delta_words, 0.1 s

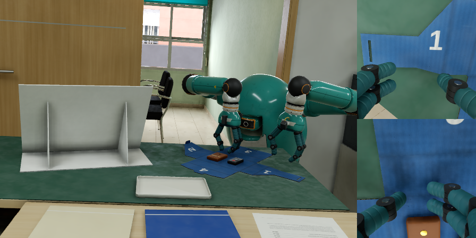R 212 421 1450, 0 100 0, 79 0 -61, 24, tips 0 -21 145, 12 20 146, -12 20 147. L 381 379 1274, -8 99 6, -79 -10 60, 48, tips 0 33 145, 12 -32 146, -12 -32 147. Base. Camera 447, 1 21 98, 100 -6 0

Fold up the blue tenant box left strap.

R down 13 tipaway 0 close 1t500501500i500500500m500500500 L right 29 down 5 near 36 tipaway 1 tipleft 1 open 1t500500500i500500500m500500500
